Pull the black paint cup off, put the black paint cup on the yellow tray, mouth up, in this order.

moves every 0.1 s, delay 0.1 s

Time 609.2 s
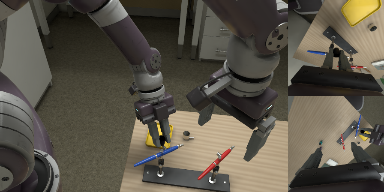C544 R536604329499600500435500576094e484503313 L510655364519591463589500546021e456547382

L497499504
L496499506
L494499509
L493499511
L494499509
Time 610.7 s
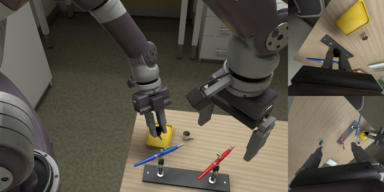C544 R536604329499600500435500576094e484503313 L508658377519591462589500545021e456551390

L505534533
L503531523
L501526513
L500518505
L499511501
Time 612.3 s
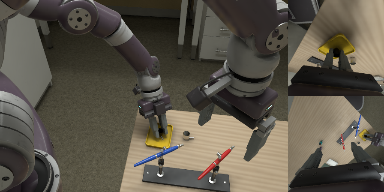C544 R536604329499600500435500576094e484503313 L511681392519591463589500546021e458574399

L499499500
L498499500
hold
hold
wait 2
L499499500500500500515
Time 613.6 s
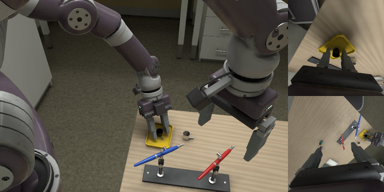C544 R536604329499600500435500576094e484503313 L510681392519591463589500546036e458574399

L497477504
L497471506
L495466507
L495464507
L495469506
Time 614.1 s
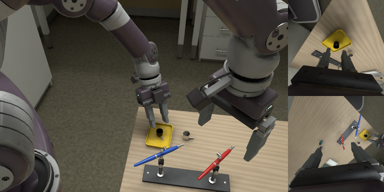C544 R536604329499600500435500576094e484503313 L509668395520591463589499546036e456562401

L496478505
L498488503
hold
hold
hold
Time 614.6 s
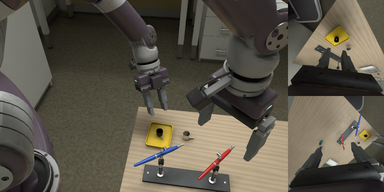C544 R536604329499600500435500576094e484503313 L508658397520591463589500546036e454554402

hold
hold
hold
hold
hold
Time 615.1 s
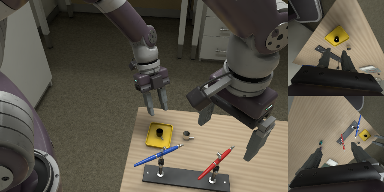C544 R536604329499600500435500576094e484503313 L508658397519591463589500546036e454554402

hold
hold
hold
hold
hold
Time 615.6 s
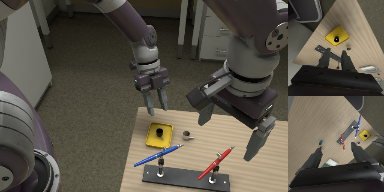C544 R536604329499600500435500576094e484503313 L508658397519591463589500546036e454554402

done
